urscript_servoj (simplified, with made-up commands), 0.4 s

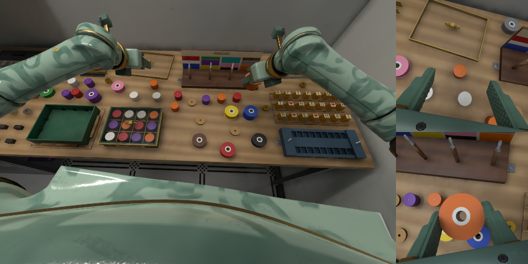R joints 62 36 -63 106 76 -92 -118, 543 -125 159, 45 22 -87, 43 -90 -1, 54. L joints 53 57 -56 120 62 -91 -91, 531 281 182, 64 5 -77, 8 -100 1, 72. Torso joints 354. Base. Camera 121 8 568, 43 6 -90, 14 -99 0
right: servoj([1.0781, 0.6324, -1.0951, 1.8499, 1.3179, -1.6024, -2.0531])
right: rq_move(130)
left: servoj([0.9254, 0.9923, -0.9769, 2.0904, 1.0735, -1.5926, -1.5959])
left: rq_move(88)
set_torso([0.354])
set_base([0.000, 0.000, 0.0000])

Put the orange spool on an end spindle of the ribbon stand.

right: servoj([1.0779, 0.6336, -1.0947, 1.8514, 1.3185, -1.6024, -2.0529])
right: rq_move(144)
left: servoj([0.9247, 0.9936, -0.9767, 2.0905, 1.0732, -1.5913, -1.5968])
set_base([0.042, 0.020, -0.0605])
